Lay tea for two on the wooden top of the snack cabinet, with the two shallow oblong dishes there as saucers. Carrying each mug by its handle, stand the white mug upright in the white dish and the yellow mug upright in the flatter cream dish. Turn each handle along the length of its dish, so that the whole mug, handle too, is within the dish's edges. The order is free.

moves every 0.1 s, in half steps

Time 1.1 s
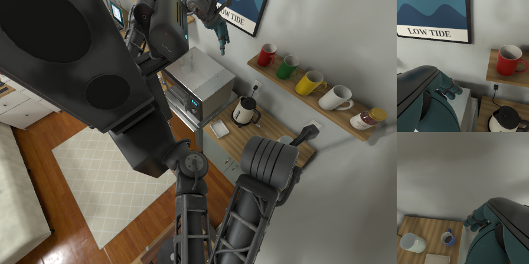C566 R556608276521576561553544428096t515488623i521606624m504606625r487607622e496603194 L526608401533590470475478406096t515512623i521394624m504394625r487393622e434597437

hold
B500504506
B500512520
B500525538
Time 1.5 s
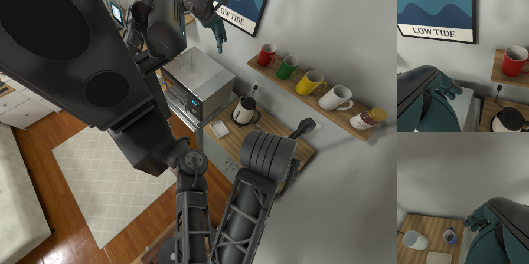C566 R556608282519576562556544429096t515488623i521606624m504606625r487607622e497603196 L522608406534590471478478405096t515512623i521394624m504394625r487393622e430597438

B500535555
B501542564
B503542566
B505538559
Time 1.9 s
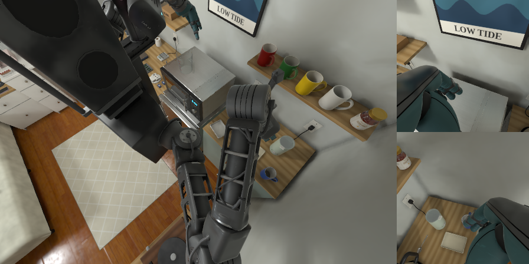C566 R548608315508576564567544440096t515488623i521606624m504606625r487607622e505603218 L493608431538590478495478403096t515512623i521394624m504394625r487393622e399597445

B506529546
B504516527
hold
hold
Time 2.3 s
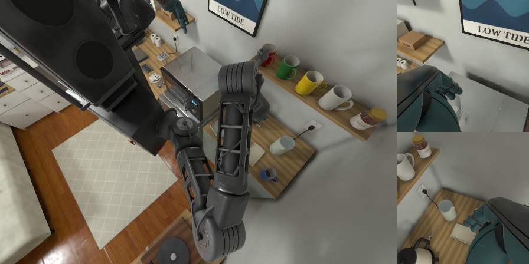C566 R545608327504576565571543445096t515488623i521606624m504606625r487607622e509603232 L482608439540590480501478403096t515512623i521394624m504394625r487393622e383597448

hold
hold
hold
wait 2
Ri501500500r500492501
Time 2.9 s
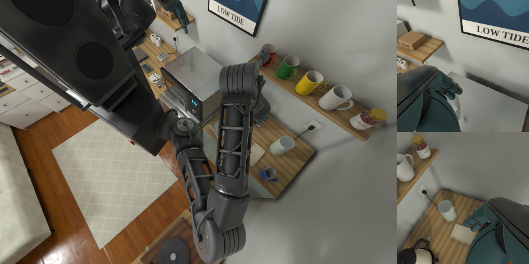C566 R545608327504576565571544445096t515488623i521606624m504606625r487607622e509603231 L483608439539590480501478402096t515512623i521394624m504394625r487393622e384597448

Ri502500500m501500500r500462496
Rm502500500r502438471
Ri502500500m502500500r503449450
Rr503475455
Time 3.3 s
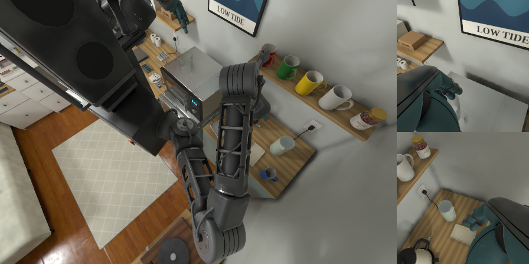C566 R545608327504576565571544445096t515488623i524605624m506606625r490541582e509603231 L483608439539590480501478402096t515512623i521394624m504394625r487393622e384597448

Rr501496475
hold
Rr500501496
hold
R502500500500498500500
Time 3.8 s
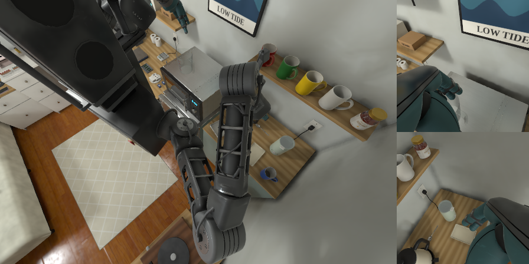C566 R545608327504576565571544445096t515488623i524605624m506606625r490540566e509603231 L483608439539590480501478402096t515512623i521394624m504394625r487393622e384597448

R504500502498496498500
R508500503496494496500e500494502
R510502503493490495500e498492502
R513502505491488493500e500492502
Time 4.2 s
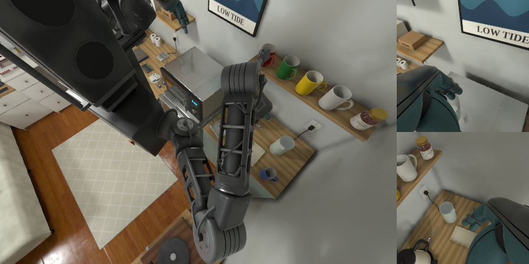C566 R546608327503578563574541447096t515488623i524605624m506606625r490540566e509602231 L483608439539590480501478403096t515512623i521394624m504394625r487393622e384597448

R517502504491484491500e500494502
R521504506489482489500e500492504
R525504506487478489500e500490504
R527504505483476488500e503488506
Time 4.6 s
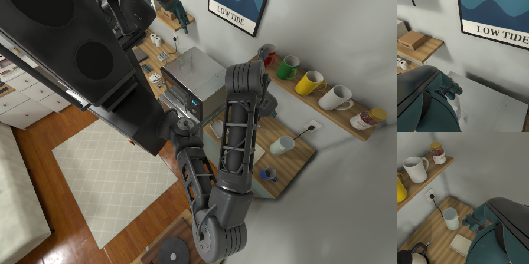C566 R550609328501582557583532454096t515488623i524605624m506606625r490540566e510600232 L482608439539590480501478402096t515512623i521394624m504394625r487393622e384597448

R531504505481474486500e503486506
R535508505478470484500e503486508
R538508502476468482500e503486508
R540510502472466481500e503486506
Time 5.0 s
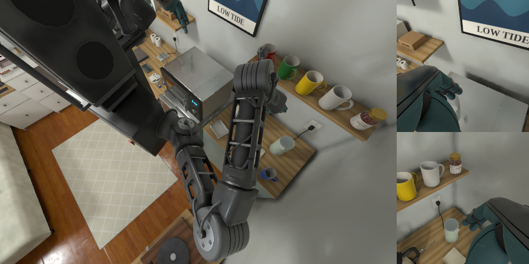C566 R557611328499590544593516468096t515488623i524605624m506606625r490540566e510598233 L483608439539590480501478402096t515512623i521394624m504394625r487393622e384597448

R542510500470464479500e503484508
R546512500466462479500e505482510
R550512497462460478500e505482510
R552514495457458476500e505482512
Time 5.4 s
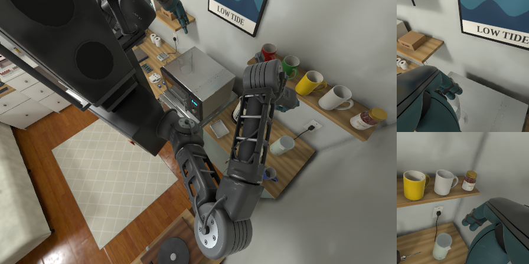C566 R566613327504597522600498493096t515488623i524605624m506606625r490540566e511594235 L483608439539590480501478402096t515512623i521394624m504394625r487393622e384597448

R553516491455458476500e503482512
R557514488451456477500e505480512
R561514486448454477500e507480513
R563514484441454476500e507478513
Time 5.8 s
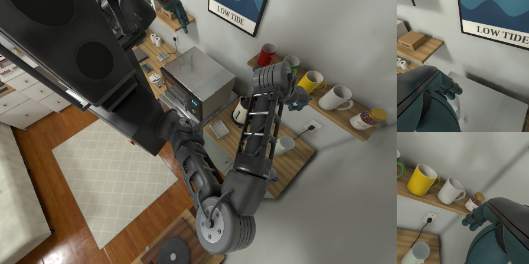C566 R578616324517598492595486527096t515488623i524605624m506606625r490540566e513590238 L483608439539590480501478402096t515512623i521394624m504394625r487393622e384597448

R563514482437454476500e507480513
R564512480435452476500e506480516
R566508477431452477500e506480516
R566508477427452477500
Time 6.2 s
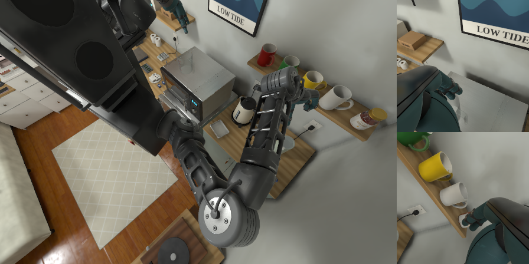C566 R592618318540583460578492562096t515488623i524605624m506606625r490540566e514586241 L482608439539590480501478403096t515512623i521394624m504394625r487393622e384597448

R566504479425452477500
R564504480422452480500
R565502482420452480500
R563500486418452480500e510482519
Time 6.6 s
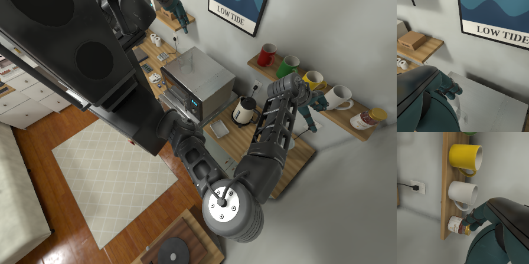C566 R606618313566548443554522581096t515488623i524605624m506606625r490540566e516582245 L483608439539590480501478402096t515512623i521394624m504394625r487393622e384597448

R561498488416454480500e512484519
R558498492414456482500e512484519
R554498495412456482500e512484519
R550498499412456484500e510486519
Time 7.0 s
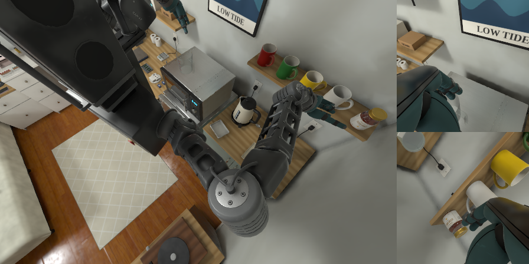C566 R617616312585511449536558573096t515488623i524605624m506606625r490540566e518579249 L483608439539590480501478402096t515512623i521394624m504394625r487393622e384597448

R545500504412458484500e510486519
R541504508412460484500e510486521
R537506512412460486500e510486519
R534510515414460488500e510488519
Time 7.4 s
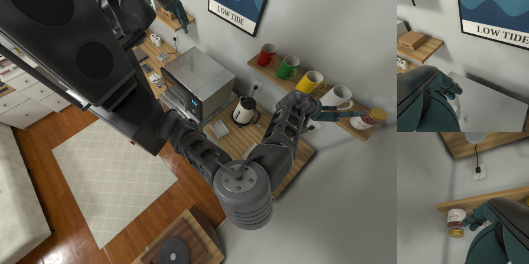C566 R628615314596477485527591530096t515488623i524605624m506606625r490540566e521576253 L483608439539590480501478402096t515512623i521394624m504394625r487393622e384597448

R530514515416462488500e510488517
R526518516420464488500e510488517
R520522518423464489500e510490517
R516524517425466489500e508492517
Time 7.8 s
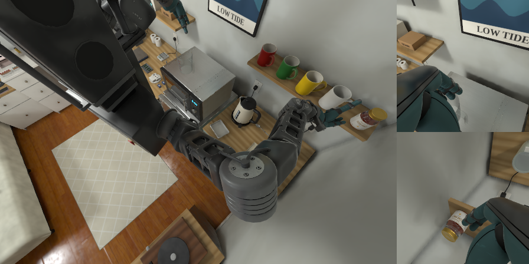C566 R633618319593472526532593485096t515488623i524605624m506606625r490540566e523573256 L483608439539590480501478402096t515512623i521394624m504394625r487393622e384597448

R514526517429468491500e508492517
R512528515433470490500e510492517
R507530513437470492500e510492515
R505532512441472492500e507494513
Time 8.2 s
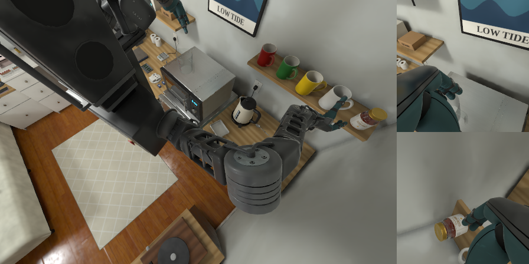C566 R635623323584484553543578455096t515488623i524605624m506606625r490540566e524572260 L483608439539590480501478402096t515512623i521394624m504394625r487393622e384597448

R503532508445474493500e507494513
R503530506449476495500e505496512
R500526504455478494500e505496512
R500526504461482496500e505498510
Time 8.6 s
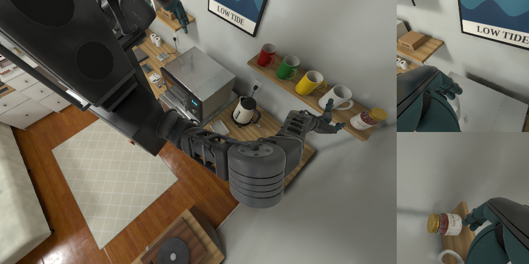C566 R635631325571506570557554438096t515488623i524605624m506606625r490540566e526571262 L483608439539590480501478403096t515512623i521394624m504394625r487393622e384597448

R498524502465484495500e505496510
R500520502472486497500e505498508
R500516500476488496500e503498506
R500512500482490498500e502498504
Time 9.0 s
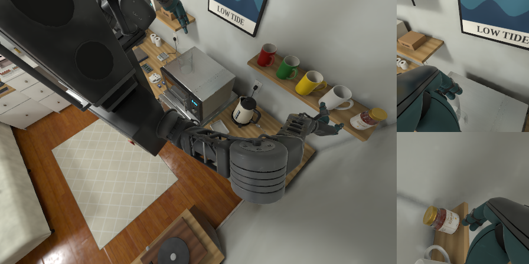C566 R634636326564520575565538434096t515488623i524605624m506606625r490540566e526571263 L483608439539590480501478402096t515512623i521394624m504394625r487393622e384597448

R498510500488494499500e502498504
hold
R500502500498500500500
hold
hold
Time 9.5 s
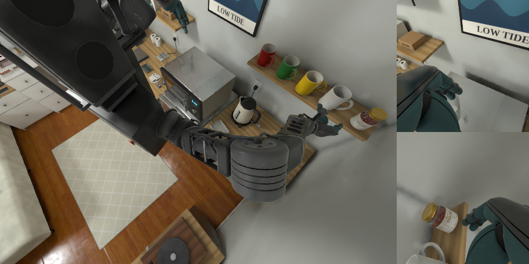C566 R634637326561524575567534434096t515488623i524605624m506606625r490540566e527570264 L483608439539590480501478402096t515512623i521394624m504394625r487393622e384597448

R500500500
Rt500501500i500499500m500499500
Rt500512501i500485501m500488500
R502502504i500485501
R505502506t500514501i500488500m500488500
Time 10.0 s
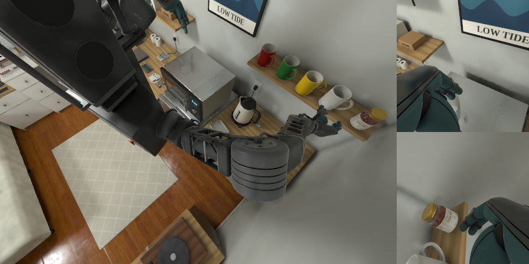C566 R634637326562524575567534434082t515498624i524592626m506597625r490540566e527570264 L483608439539590480501478403096t515512623i521394624m504394625r487393622e384597448

R507504505t500511500i500489500m500488500
R509504505t500512500i500488500m500488500
R509506509t500513500i500488500m500488500
R511506511t500512500i500488500m500488500
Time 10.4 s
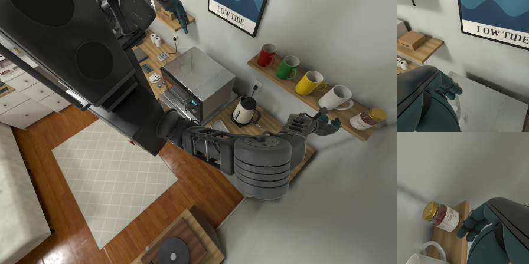C566 R636638328561524575567534434049t515514625i524577625m506580625r490540566e529571265 L483608439539590480501478402096t515512623i521394624m504394625r487393622e384597448

R513506511t500510500i500488500m500488500
R515506511t500509500i500494500m500488500
R515506513t500509500i500495500m500495500
R515508515t500503500m500495500
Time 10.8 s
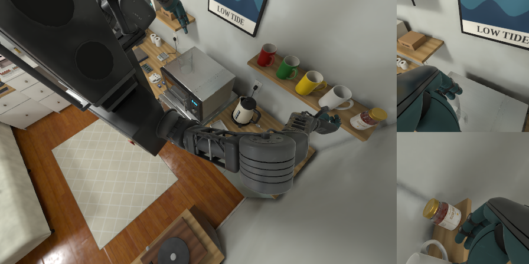C566 R639639330561524575567534434027t515526625i524567626m506568626r490540566e532572267 L482608439539590480501478402096t515512623i521394624m504394625r487393622e384597448

R515508515t500504500
R515510515t500507498i499496499m500495499r500500499
R517508514t500502500i500499500m500499500r500499500
R515508515r500499500
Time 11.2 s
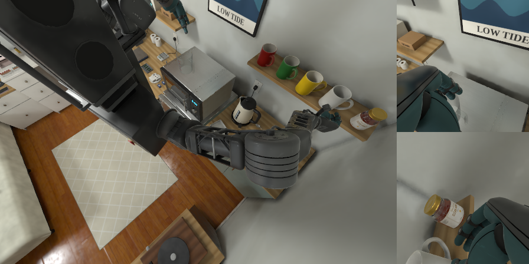C566 R642641333561524575567534434019t515530624i524564625m506564625r490540566e536574270 L483608439539590480501478402096t515512623i521394624m504394625r487393622e384597448

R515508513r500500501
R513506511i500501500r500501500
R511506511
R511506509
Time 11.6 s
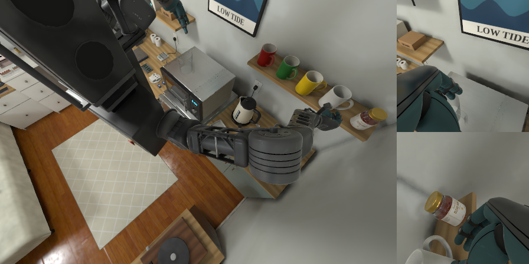C566 R645642335561524575567534434022t515528625i524565625m506565625r490540566e538576272 L483608439539590480501478402096t515512623i521394624m504394625r487393622e384597448

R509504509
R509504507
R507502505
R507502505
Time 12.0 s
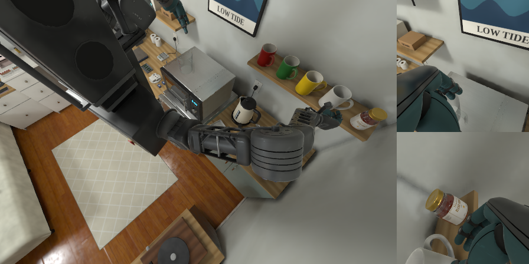C566 R646643337561524575567534434022t515528625i524565625m506565625r490541566e540577273 L483608439539590480501478402096t515512623i521394624m504394625r487393622e384597448

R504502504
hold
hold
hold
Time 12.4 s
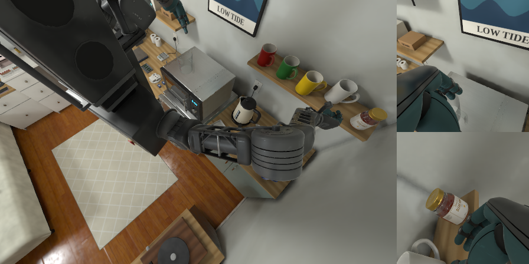C566 R647643337561524575567534434022t515528625i524565625m506565625r490541566e541577273 L483608439539590480501478402096t515512623i521394624m504394625r487393622e384597448

R517502506500502500500e511510505
R533502513500504500500
R550504521502506502500
R558504522502506502500
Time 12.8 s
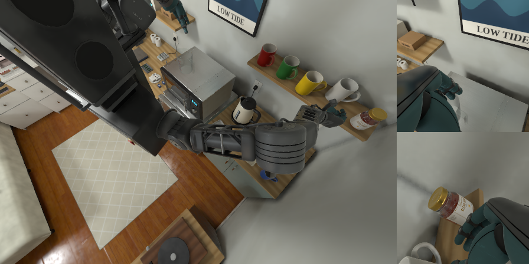C566 R654644340563524574565535433022t515528625i524565625m506565625r490541566e544579277 L483608439539590480501478402096t515512623i521394624m504394625r487393622e384597448

R563506524500508500500
R565506524500508500500
R563506526500508500500
R563506524500508500500
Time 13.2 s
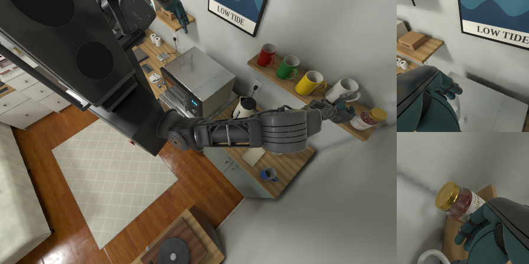C566 R666645345566524571562535430022t515528625i524565625m506565625r490541566e551584289 L483608439539590480501478402096t515512623i521394624m504394625r487393622e384597448

R556508521500506500500
R550510519500504500500
R540512516
R532510517500502500500
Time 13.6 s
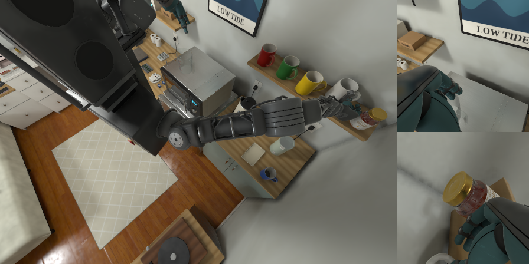C566 R677647349568524569560534428022t515528625i524565625m506564625r490541566e556589300 L483608439539590480501478402096t515512623i521394624m504394625r487393622e384597448

R523508514
R519504510m500501500
hold
hold
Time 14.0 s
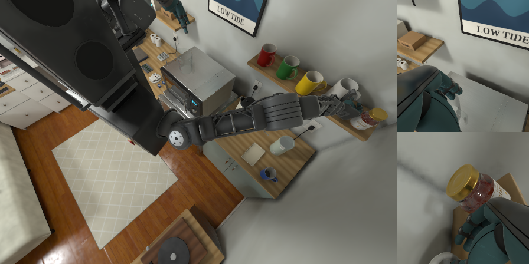C566 R680647351569524569560534428022t515528625i524565625m506565625r490541566e557591306 L483608439539590480501478402096t515512623i521394624m504394625r487393622e384597448

R500500500
hold
Rm501501500
R502500502
R509498509
R511496513m500502500
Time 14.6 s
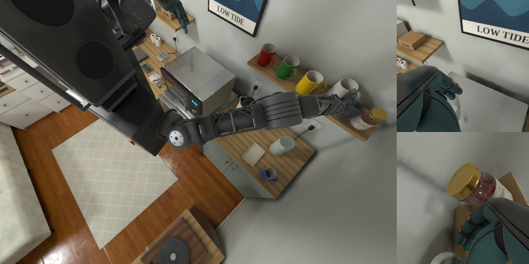C566 R681647352569524569560534428022t515528625i524565625m507565625r490541566e557592307 L483608439539590480501478403096t515512623i521394624m504394625r487393622e384597448

R512496515m500501500
R507500509
Rm500499500
R500500502500498500500
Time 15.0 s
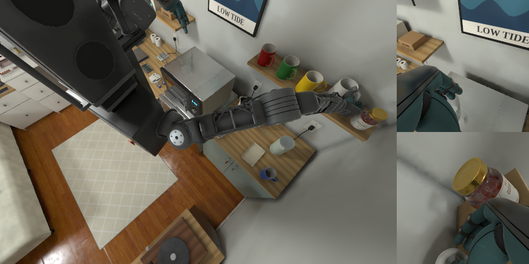C566 R682647354569524569560534428022t515528625i524565625m507566625r490541566e557593311 L483608439539590480501478402096t515512623i521394624m504394625r487393622e384597448

Re501502494
hold
hold
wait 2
R502500498
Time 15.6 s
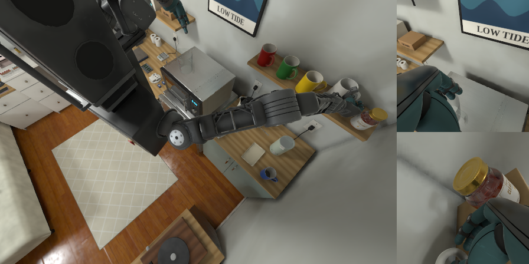C566 R682647354568524569561534428022t515528625i524565625m507565625r490541566e558593310 L483608439539590480501478402096t515512623i521394624m504394625r487393622e384597448

hold
hold
hold
Rt500506500i500495500m500495500
hold
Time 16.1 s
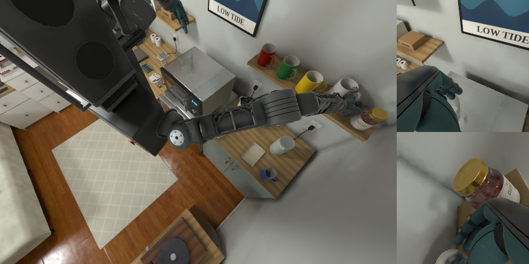C566 R682647354568524569561534428020t515529625i524564626m507564625r490541566e558593310 L483608439539590480501478402096t515512623i521394624m504394625r487393622e384597448

Rt500506500i500494500m500495500
Rt500501500i500494500m500495500
Ri500494500m500495500
Ri500494500m500495500
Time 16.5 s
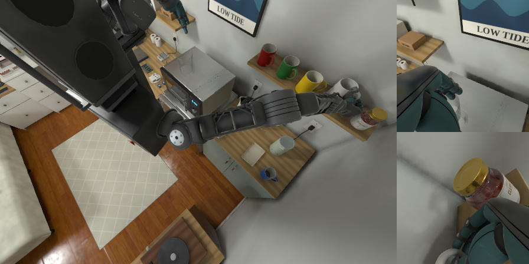C566 R682647354568524569561534428008t515532625i524555626m507556625r490541566e558593310 L483608439539590480501478402096t515512623i521394624m504394625r487393622e384597448

Ri500494500m500494500
Rt500503499i500498499m500499499
Rt502519494i498493496m499493496r500500499
Rt504534485i496487493m498487492r500500497
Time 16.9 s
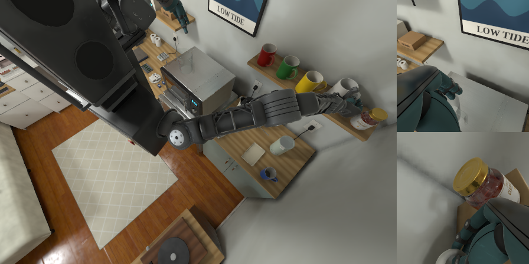C566 R682647354568524569561534428003t515535624i524552625m506554625r490541565e558593310 L483608439539590480501478402096t515512623i521394624m504394625r487393622e384597448

Rt506542477i495481490m498482489
Rt506540478m499481488r500500497
Ri495480490r500500497
Rr500500497
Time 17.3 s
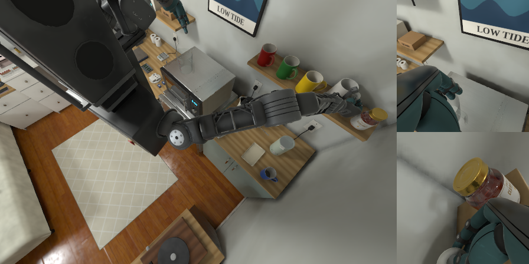C566 R682647354568524569561534428001t514537624i523552625m505554625r490541562e558593310 L483608439539590480501478402096t515512623i521394624m504394625r487393622e384597448

Rr500500497
hold
Rr500501497
hold
hold
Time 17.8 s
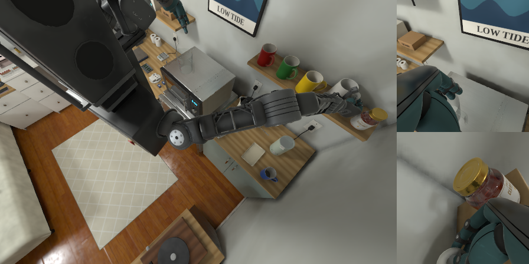C566 R682647354568524569561534428001t514537624i524552625m505554625r490542557e558593310 L483608439539590480501478402096t515512623i521394624m504394625r487393622e384597448

R500498500500500502500r500501499
R500498500502500504500
R500498500505500506500
R500498500505500506500
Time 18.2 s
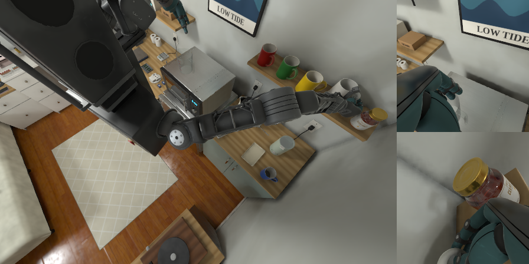C566 R682647354568524570560537429001t514537624i524551625m506554625r490542556e557592311 L483608439539590480501478402096t515512623i521394624m504394625r487393622e384597448

R500496500503500506500
R500494500503500506500
R500492500505500506500
R498490500505500506500
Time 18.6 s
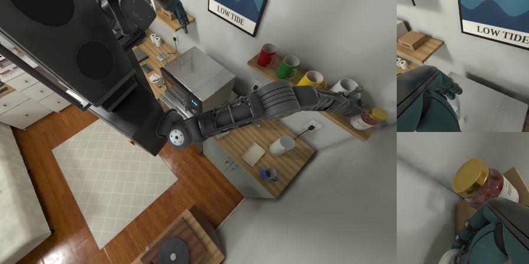C566 R682646354567525570558540430001t513537624i524551625m506555625r490542556e556591316 L482608439539590480501478402096t515512623i521394624m504394625r487393622e384597448

R496482498
R490470497e486474501
R479464488502502500500t510539478i495483491m499479487r499501499e483462473
R468460477502504502500e478450456
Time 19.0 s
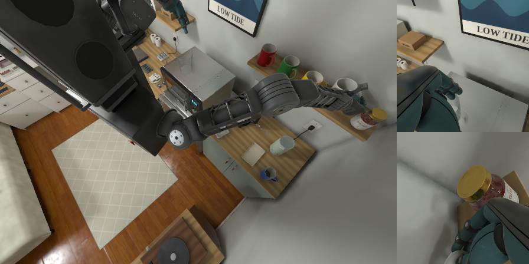C566 R680641353567525570558542430000t510537623i523549624m506556625r490543556e553586316 L482608439539590480501478402096t515512623i521394624m504394625r487393622e384597448

R452466464500506502500t513538479i496485492m498477486e473446434
R439472454500508502500e468446419
R426482443502508502500e462450403
R420484438502506500500t516538479m497475485e456454400
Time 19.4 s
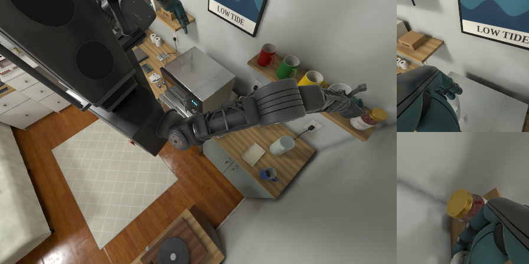C566 R671636345570526567554542427000t508538623i522548624m508557626r489543555e547575301 L482608439539590480501478403096t515512623i521394624m504394625r487393622e384597448

R415488432e450460398
R413492428e444468403
R413500430t518538478i498487493m498474484e441476407
R414512440e446486419
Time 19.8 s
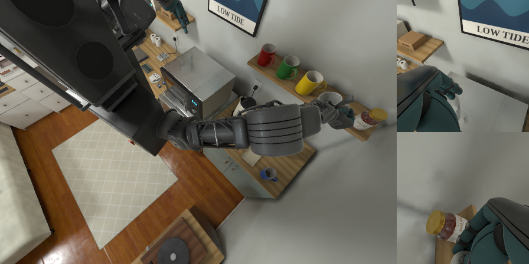C566 R652635329571525565552543426000t507537623i521548624m506557626r489543555e536569281 L482608439539590480501478403096t515512623i521394624m504394625r487393622e384597448

R421542472500502502500e474508436
R430572503500504502500t519539478e504528455
R436592526502504502500
R439594532502504500500
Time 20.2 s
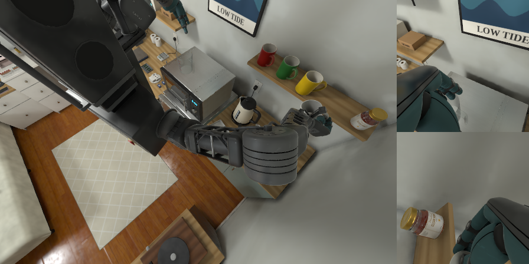C566 R637647328572526564550543425000t508537623i521549624m506557626r489543555e535573270 L482608439539590480501478403096t515512623i521394624m504394625r487393622e384597448

R441592532502504500500
R441594532502504502500t520539478m498474483
R441594530502504502500
R441594530502504502500
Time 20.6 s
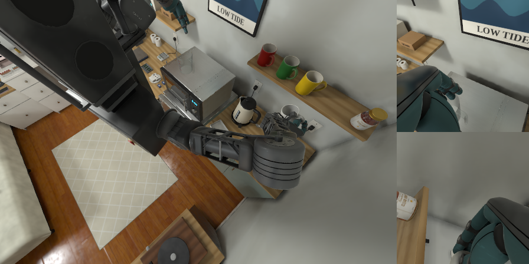C566 R625666334574525562548544424001t508537623i521549624m507557626r489543555e544584270 L482608439539590480501478402096t515512623i521394624m504394625r487393622e384597448

R441592530502504502500
R439592530t521539477m497473482e544600496
R431586531500504502500e537610488
R423576532502504502500e529614491
